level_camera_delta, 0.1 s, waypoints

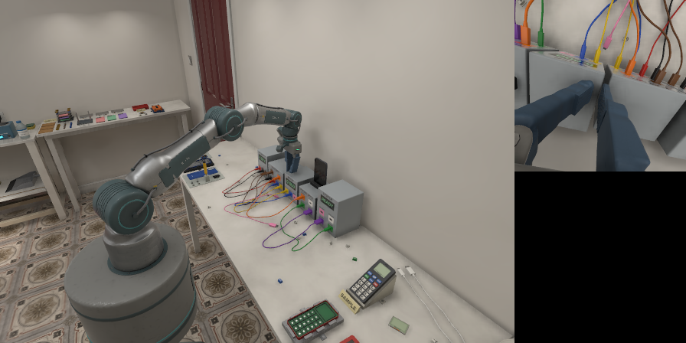R 123 649 1225, 0 100 0, -45 0 89, 13. Base. Camera 776, -2 47 88, 100 5 0

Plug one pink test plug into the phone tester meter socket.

R500480490501500500518 B500500500
